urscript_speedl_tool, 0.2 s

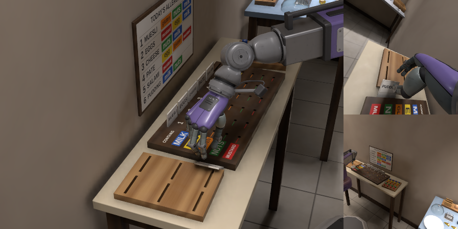R 73 659 883, 0 100 0, -71 0 -70, 31, tips 15 24 122, 24 70 122, 6 70 123, -9 31 78, -18 32 70. Base. Camera 742, -1 54 84, 100 2 0

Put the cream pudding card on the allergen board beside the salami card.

speedl(in_tool([-0.002, -0.011, 0.000, 0.00, 0.00, -0.69]), a=5)
rq_move(171)
set_thumb([0.000, 0.000, 0.000])
set_index([0.000, 0.000, 0.000])
set_middle([0.000, 0.000, 0.000])
set_ring([0.000, 0.000, 0.000])
set_little([0.000, 0.000, 0.000])
set_base([0.000, 0.000, 0.00])
